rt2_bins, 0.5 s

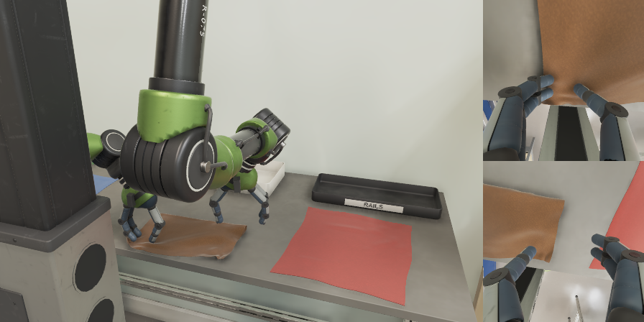R 321 -185 87, 17 -1 -99, 30 -95 6, 85, tips 0 -52 146, 12 50 147, -12 50 147. L 270 58 18, 0 0 -100, -1 -100 0, 30, tips 0 24 146, 12 -23 146, -12 -23 147. Base. Camera -478 -460 566, 88 30 -37, 32 -95 0

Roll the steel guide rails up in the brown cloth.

0 128 128 128 128 128 128 82 128 128 128 128 128 128 128 128 128 120 134 128 128 128 128 193 128 128 127 128 128 128 128 128 128 128 128 128
